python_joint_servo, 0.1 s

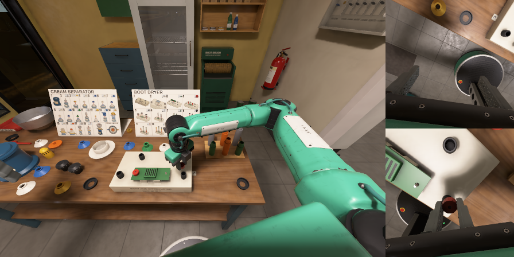R joints 83 29 -89 120 -97 91 -121, 443 -54 130, 0 -1 -100, 54 -84 0, 25. L joints 150 83 -128 124 107 -104 41, 400 428 315, 0 0 -100, 0 -100 0, 110. Torso joints 550. Base. Head -15 42. Camera 135 -20 617, 72 -19 -67, -26 -97 0
right.servo_j([1.450, 0.499, -1.558, 2.092, -1.685, 1.591, -2.120])
right.gripper.move(0.025)
left.servo_j([2.621, 1.448, -2.242, 2.162, 1.875, -1.816, 0.711])
left.gripper.move(0.110)
torso.move(0.550)
base.move(0.000, 0.000, 0.000)
head.move(-0.262, 0.733)

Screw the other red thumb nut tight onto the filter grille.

right.servo_j([1.456, 0.361, -1.573, 2.013, -1.697, 1.579, -2.208])
right.gripper.move(0.015)
left.servo_j([2.622, 1.446, -2.241, 2.162, 1.878, -1.817, 0.712])
